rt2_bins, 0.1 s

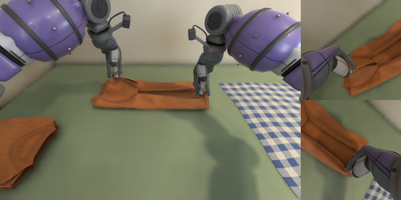R 603 -177 854, -58 1 -81, 81 -1 -58, 0, tips 16 46 121, 23 53 125, 5 54 125, -12 49 122. L 653 122 895, -26 1 -96, -96 1 26, 0, tips 17 -45 122, 26 -56 125, 5 -55 124, -12 -52 121. Base. Head 0 39. Camera 220 0 1132, 78 0 -63, 0 -100 0

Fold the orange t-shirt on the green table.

0 129 128 127 128 128 128 255 128 128 128 128 128 128 128 128 128 128 128 128 129 128 126 128 128 128 255 128 128 128 128 128 128 128 128 128 128 128 128 128 128 128 128 128
